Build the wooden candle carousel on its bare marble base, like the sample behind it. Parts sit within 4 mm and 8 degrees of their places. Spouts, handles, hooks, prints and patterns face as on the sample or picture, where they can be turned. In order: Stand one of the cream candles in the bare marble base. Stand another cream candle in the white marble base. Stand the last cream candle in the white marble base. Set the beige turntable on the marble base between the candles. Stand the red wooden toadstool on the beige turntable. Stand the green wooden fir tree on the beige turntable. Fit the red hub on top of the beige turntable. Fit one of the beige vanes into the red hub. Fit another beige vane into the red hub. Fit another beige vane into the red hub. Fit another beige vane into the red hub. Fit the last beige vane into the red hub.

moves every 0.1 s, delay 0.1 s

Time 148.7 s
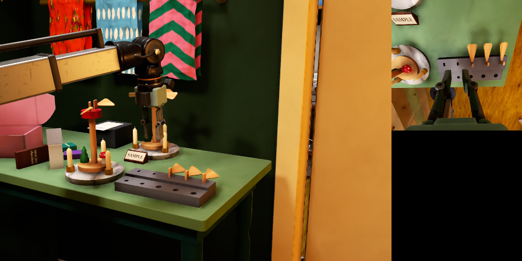C513 R472566527505599510589501454024e450513505

R523534487
R512525493
R505515497
hold
hold
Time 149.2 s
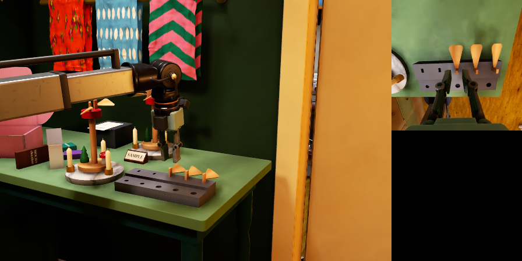C513 R481579521506599512589500455024e458525500

hold
hold
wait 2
R500507501501500499500
R500513501
R500517501
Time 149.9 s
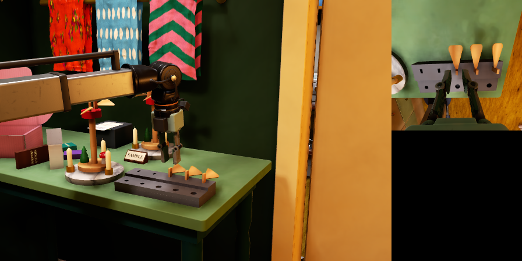C513 R481580521506599512589500455024e458525500

R500516501
R500511500
hold
hold
R500501500500500500476
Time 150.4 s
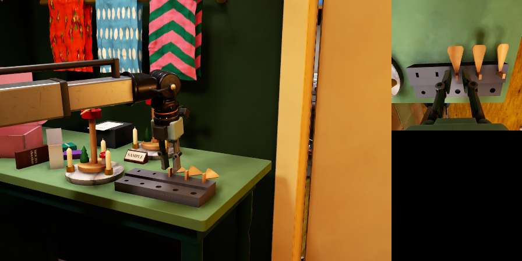C513 R481585522507599513589500455024e457530500

hold
hold
hold
hold
hold
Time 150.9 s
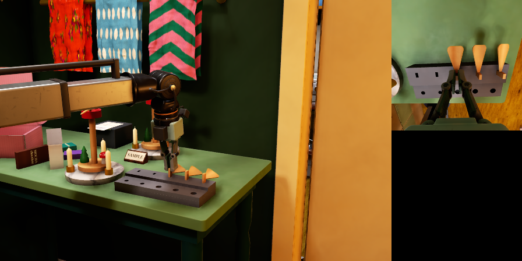C513 R481586522507599513589500455005e457530500

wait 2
R500492500
R500484500
R500471500
R497461501500498500500
R483453507499489500500
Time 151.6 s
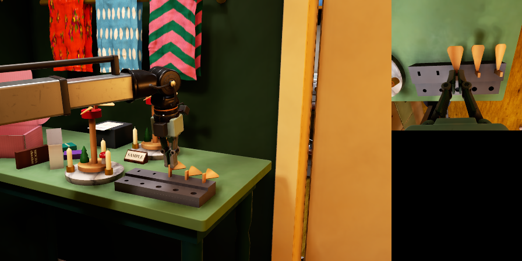C513 R481582522507599513589500455005e457527500

R465450515499479501500
R450449522498470501500
R442450525498465501500
R440452526499463501500
R440452526499463501500
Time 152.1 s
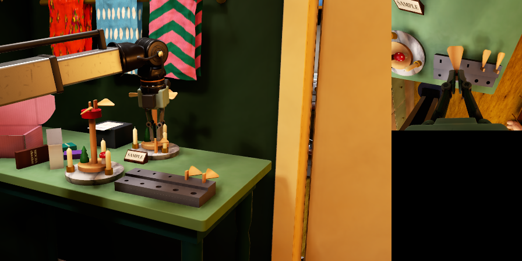C513 R469563527503599513598500479005e448511504

R441453526500463501500
R442453525500464501500
R443453525501465501500
R444452524501466501500
R445453525502466501500
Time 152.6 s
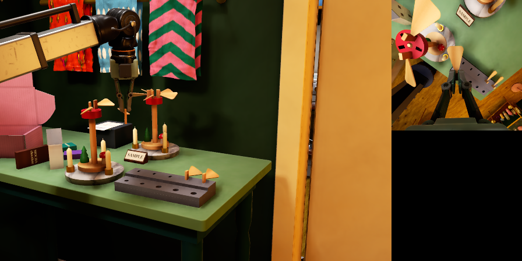C513 R447545537496599512596500528005e432495513

R444455525502465502500
R443466526503465502500
R443481525503465502500
R455503519503473501500
R471521513502482501500
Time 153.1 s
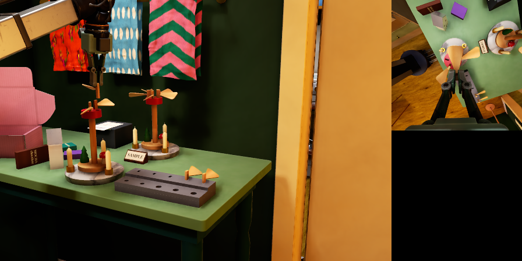C513 R425530547490599511574500568005e417482522

R486527506501491501500
R495524503
R498514501
hold
R500503500
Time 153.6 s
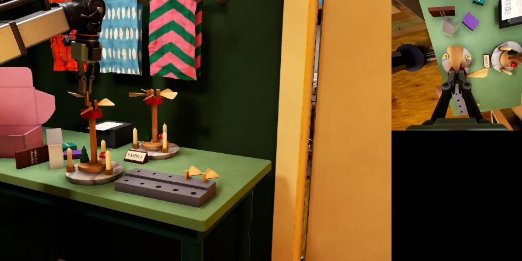C513 R418537551487599511562500579005e412489525

hold
hold
hold
hold
R501500501500506500500
R502501502501511500500
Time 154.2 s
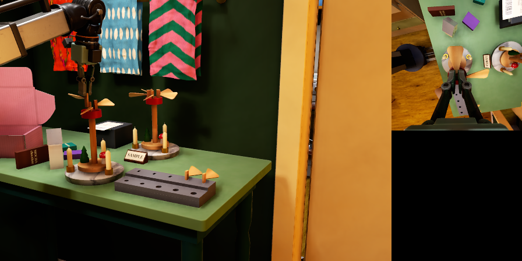C513 R418538551487599511562499579005e411489525

R503501502501516501500
R503501502502517501500
R502501501501513501500
hold
R500500501
